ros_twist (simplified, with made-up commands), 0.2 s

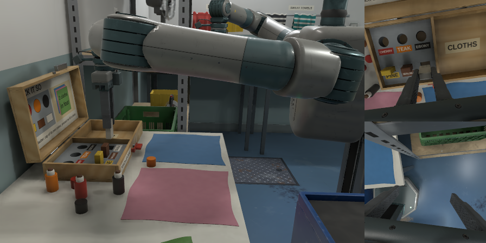R 418 -315 218, 0 0 -100, 0 -100 0, 128. L 676 134 120, 0 0 -100, 24 -97 0, 29. Base. Camera 201 959 426, 26 -92 -31, -96 -28 1

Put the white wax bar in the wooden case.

right_twist: {linear: {x: 0.000, y: 0.002, z: 0.001}, angular: {x: 0.00, y: 0.00, z: 0.00}}
right_gripper: {position: 0.128}
left_twist: {linear: {x: 0.001, y: 0.001, z: -0.071}, angular: {x: 0.00, y: 0.00, z: 0.00}}
left_gripper: {position: 0.025}
cmd_vel: {linear: {x: 0.000, y: 0.000}, angular: {z: 0.00}}
